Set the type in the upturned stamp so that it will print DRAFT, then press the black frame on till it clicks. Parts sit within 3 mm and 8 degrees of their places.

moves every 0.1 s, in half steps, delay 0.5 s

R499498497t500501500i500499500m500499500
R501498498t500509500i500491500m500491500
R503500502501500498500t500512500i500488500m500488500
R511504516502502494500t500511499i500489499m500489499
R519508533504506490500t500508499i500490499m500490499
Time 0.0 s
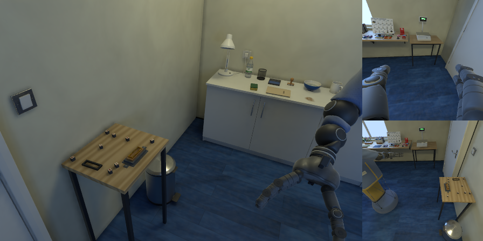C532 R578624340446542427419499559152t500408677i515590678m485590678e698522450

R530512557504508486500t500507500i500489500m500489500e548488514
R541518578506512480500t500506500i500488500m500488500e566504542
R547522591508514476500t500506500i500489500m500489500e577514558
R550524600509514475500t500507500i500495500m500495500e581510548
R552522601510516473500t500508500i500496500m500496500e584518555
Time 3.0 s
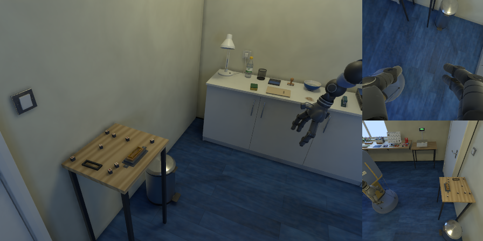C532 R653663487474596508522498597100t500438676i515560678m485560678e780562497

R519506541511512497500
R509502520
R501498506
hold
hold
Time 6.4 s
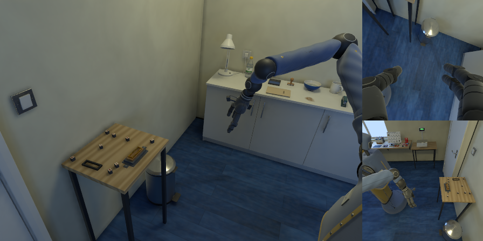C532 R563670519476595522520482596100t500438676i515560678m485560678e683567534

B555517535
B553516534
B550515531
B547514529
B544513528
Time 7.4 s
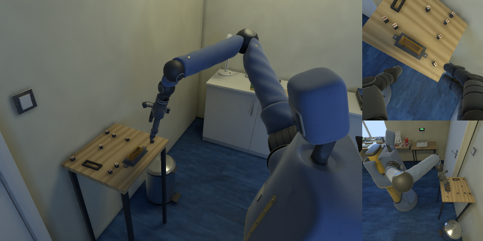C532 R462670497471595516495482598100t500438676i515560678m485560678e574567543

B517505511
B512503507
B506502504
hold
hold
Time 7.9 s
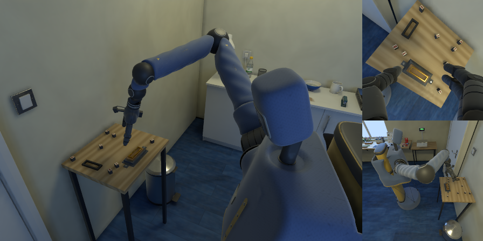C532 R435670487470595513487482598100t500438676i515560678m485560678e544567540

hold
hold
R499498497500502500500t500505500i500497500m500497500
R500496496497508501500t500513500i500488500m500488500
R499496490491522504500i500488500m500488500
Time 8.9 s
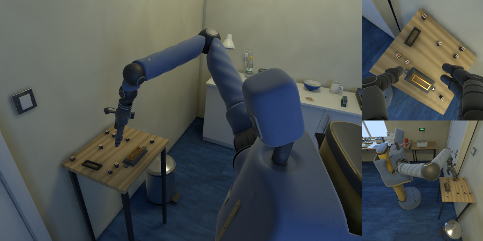C532 R429669483470595512494486599081t500448676i515551678m485551678e537568539

R491498473475578510500t500512500i500488500m500488500e480504494
R491496473475578510500t500512500i500494500m500494500e481502493
R491496473476578511500t500505500i500495500m500495500e479502492
R491498473476580511500i500499500m500499500e476504492
R490498475473580509500t500505498i500494498m500494498e479508496
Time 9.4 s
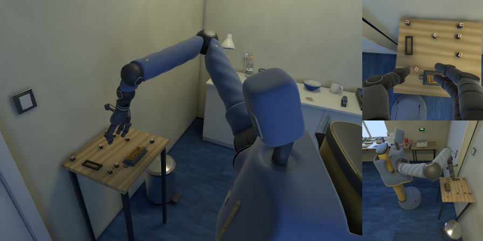C532 R427669478470595510554509583050t500462676i515535678m485535678e533568538

R492498476470578507500t500502500i500497500m500497500e486512500
R492500476466578505500t500507499i500494499m500494499e491518506
R489504476463578503500t500513496i500490497m500490497e494526513
R491516477458576499500t500501500i500499500m500499500e497538517
R491530477455576496500t500495502i500504502m500504502e500550526
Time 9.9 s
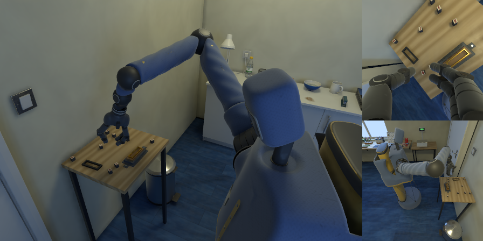C532 R424669471469594510594529519032t500472676i515526678m485526678e527567535

R488548481453576492500i500506502m500506502e500566531
R490562482452572486500e503574533
R493568484456560484500e504574531
R493564489464546487500t500499500e506566528
R496554491473530490500e507558523
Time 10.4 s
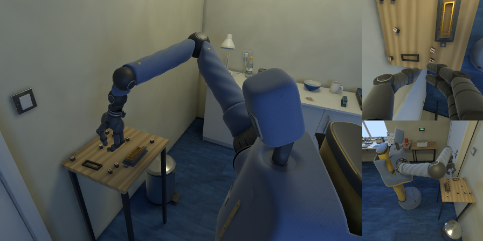C532 R421674465472596497578521441020t500479675i515521677m485521677e524574538

R500540496483516494500e505544515
R502522497492506497500
R501510498
hold
R501498498500500500500
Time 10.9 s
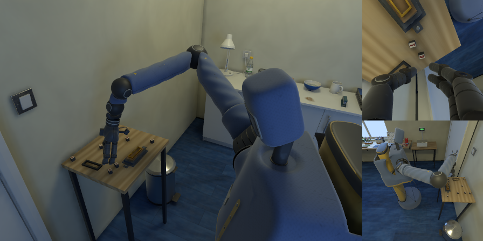C532 R418691461479594475538485409027t500474677i515524678m485524678e524591545

hold
hold
hold
R503500499
R503502499
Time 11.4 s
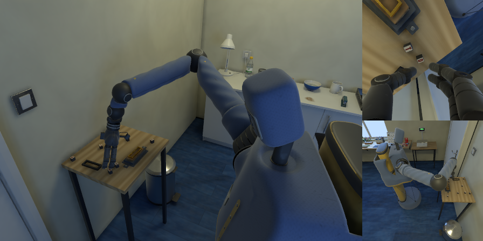C532 R418695461479594472535481408028t500474677i515524678m485524678e524593545

R503510499
R503518499
R501526498
R501530498
R501528498t500503499i500498500m500498500
R501522498t500503500i500497500m500497500
R501512498t500505500i500496500m500496500
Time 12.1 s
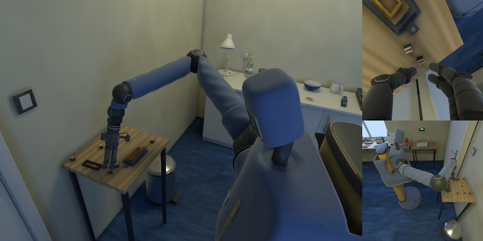C532 R419698461479594472535481408028t500474677i515524678m485524678e524595546

R501504498i500496500m500496500
Rt500504500i500496500m500496500
Rt500505500i500496500m500496500
Rt500501500i500499500m500499500
R502498497t500503499i500498499m500498499
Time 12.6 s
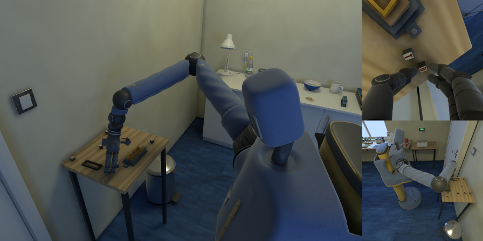C532 R419705461479594472535481408022t500477676i515522678m485522678e523598546

Rt500506497i500495498m500496498
Rt500509497i500493498m500494498
Ri500493498
Ri500492497
R501496498i500490497m500498500
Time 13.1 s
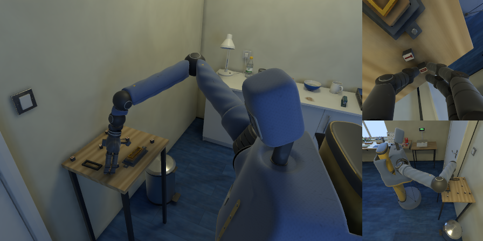C532 R419705461479594472535481408015t500481677i515519678m485518678e523599546

R501492498m500498500
R503484499502500501500
R507466504508500503500t500507498i500489497e508480498
R514450511514498504500e514466497
R529438525518492505500e526464500
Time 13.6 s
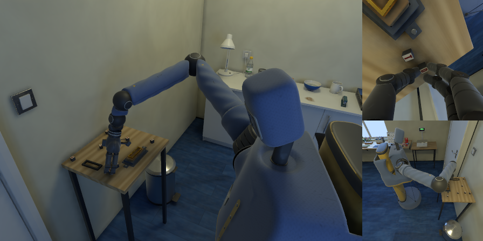C532 R419705461479594472535481408009t500484676i515519678m485512676e523599546

R543434541523488505500e540466504
R555446558521484504500t500508497i500488496m500498500e558480513
R563464573519482500500
R567482582511478497500
R567494582503476495500
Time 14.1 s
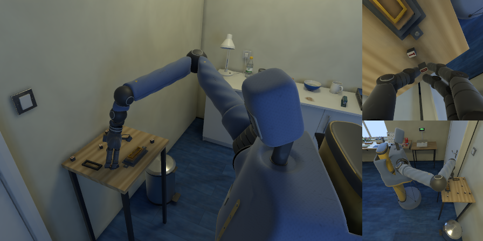C532 R422695465477595480538490408008t500484676i515519679m485510676e527592546

R564502578492476490500e587548531
R555506570483478489500e575548524
R538514552479484489500e557542519
R525520535478488491500
R513522517485494493500
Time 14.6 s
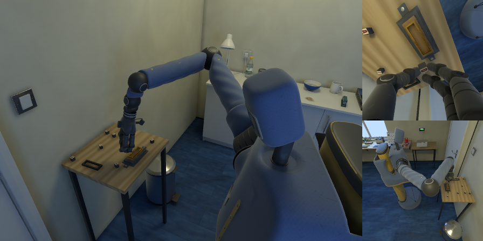C532 R438687485478597487555501416007t500484676i515518679m485508676e548595553

R506520506493498496500
R504512498
R502504497
R501498498500500500500
R501498498
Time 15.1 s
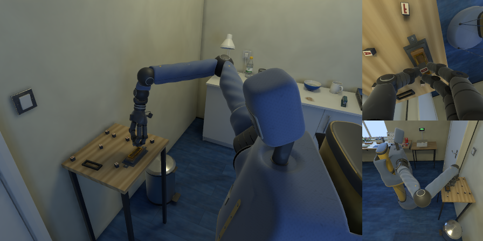C532 R448692498489594468565483426007t500484676i515518679m485508676e561604557

hold
hold
hold
hold
hold
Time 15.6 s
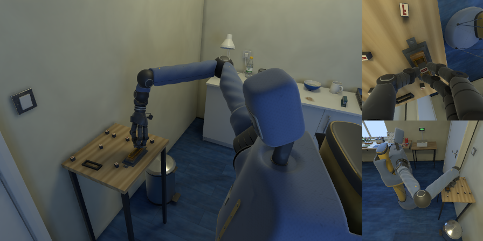C532 R448694498490594467565481427007t500484676i515518679m485508676e561605558

R499496497
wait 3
R499500502498500496500
R496506502498502492500
R494510501498502492500
R497510501498502492500
R502506501
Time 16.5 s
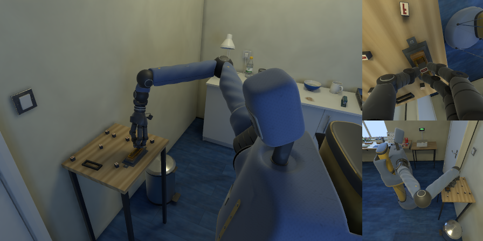C532 R448694498490594467565481427007t500484676i515518679m485508676e561605558

R503504499
R503504499
R503504499
R503504499
R503502499
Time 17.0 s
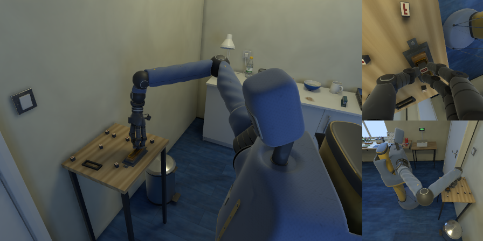C532 R447697499496594465563475426007t500484676i515518679m485508676e556604557

R503500499
R503500499
hold
R501500498t500507498i500487495
hold
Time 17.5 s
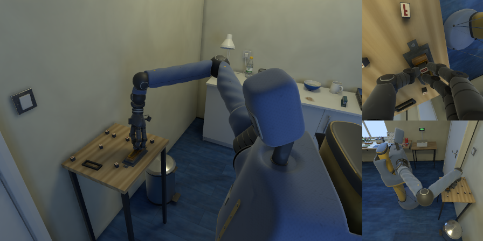C532 R447699499496594465563475426007t500484676i515519679m485508676e556605557

hold
Rt500505499i500490497
Rt500502499i500497499
Rt500499500i500501500m500501500
Rt500497500i500502500m500503500
Rt500496500i500502499m500504500
Rt500494500i500503499m500505500
hold
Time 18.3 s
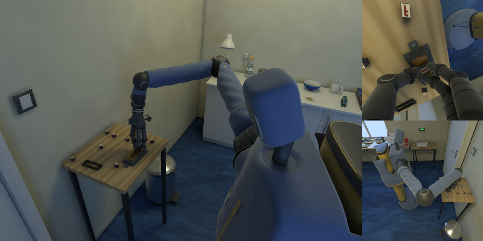C532 R447699500496594465563475426007t500485676i515519679m485508676e556605557

Rt500494501i500502500
Rt500491502i500502500m500507501
R501494498t500489502i500501500m500509502
R501486498502500501500t500488502m500508502
R494468494511502505500t500498500m500506501
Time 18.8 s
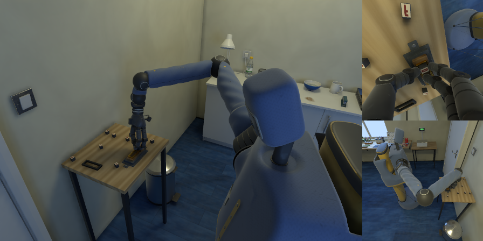C532 R447699500496594465563475426012t500483675i515522678m485512676e556605557

R483452489522508507500t500502500e486468491
R461448483533516511500e467452484
R438456475539522517500e442444475
R417472471538528519500e419442468
R402488469534534521500e401446459
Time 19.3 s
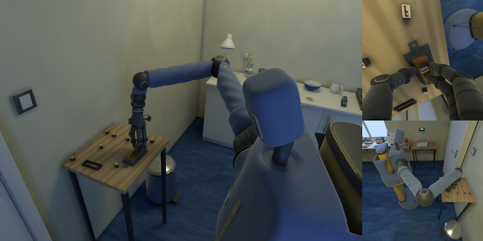C532 R447697500495594466563477426030t500471677i515525678m485522678e556604557

R394498469524534522500e398460455
R392498472513534520500e405472456
R391496474499532516500e411488461
R388496475489530510500e417498462
R389498477483530501500e413504457
